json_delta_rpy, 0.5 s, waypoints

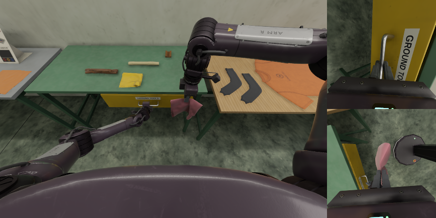R 469 -114 1072, 0 0 -100, -99 10 0, 3. L 651 125 764, 79 0 -61, 61 0 79, 12. Base. Head 0 56. Camera 130 -1 1494, 55 0 -83, 0 -100 0

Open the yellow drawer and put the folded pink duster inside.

{"right": {"position": {"x": -1.2, "y": 0.2, "z": 0.5}, "grip": 0.00}, "left": {"position": {"x": -175.5, "y": 2.6, "z": 0.4}, "rotation": {"roll": 0.2, "pitch": 0.2, "yaw": -0.1}, "grip": 0.06}, "base": {"forward": 0.1, "left": 0.0, "turn_left": 0.0}}
